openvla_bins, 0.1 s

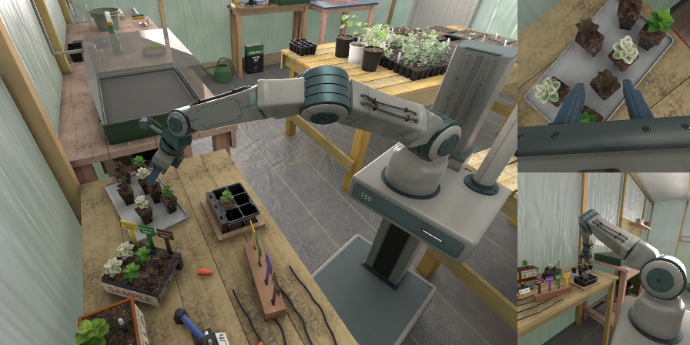R -306 5 891, -55 60 59, 15 -62 77, 48. Camera 682, 1 -78 -63

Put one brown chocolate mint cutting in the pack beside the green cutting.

126 134 133 126 128 128 105
